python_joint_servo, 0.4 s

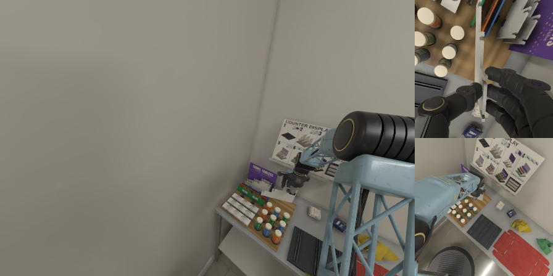R joints 20 32 3 103 2 31 -9, 755 -206 243, 24 -3 -97, 96 -17 24, 0, tips 0 -13 175, 30 10 177, 0 10 177, -30 10 177. Torso joints 591. Base. Camera 30 218 952, 88 14 -46, 16 -99 0
arm.servo_j([0.346, 0.567, 0.052, 1.795, 0.030, 0.540, -0.156])
arm.gripper.move(0.000)
arm.move_thumb(0.000, -0.013, 0.175)
arm.move_index(0.030, 0.010, 0.177)
arm.move_middle(0.000, 0.010, 0.177)
arm.move_ring(-0.030, 0.010, 0.177)
torso.move(0.591)
base.move(0.000, 0.000, 0.000)

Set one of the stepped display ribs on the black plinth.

arm.servo_j([0.500, 0.516, 0.076, 1.884, 0.208, 0.580, -0.785])
arm.move_thumb(0.000, 0.009, 0.164)
arm.move_index(0.030, 0.000, 0.173)
arm.move_middle(0.000, 0.000, 0.173)
arm.move_ring(-0.030, 0.000, 0.173)
